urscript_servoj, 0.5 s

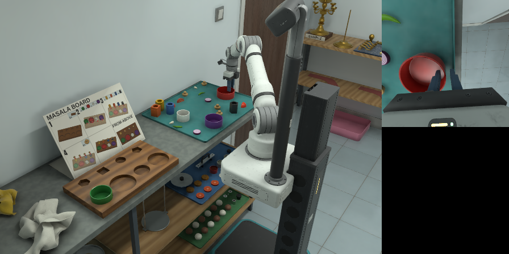R joints 45 54 67 0 59 -46, 546 -479 38, 0 0 -100, 2 -100 0, 22. Torso joints 494. Base. Camera -558 1334 1043, 52 -68 -52, -79 -61 1
servoj([0.7786, 0.9427, 1.1675, 0.0004, 1.0321, -0.7972])
rq_move(203)
set_torso([0.494])
set_base([0.000, 0.000, 0.0000])

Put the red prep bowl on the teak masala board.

servoj([0.7785, 0.9438, 1.1661, 0.0003, 1.0326, -0.7970])
rq_move(254)
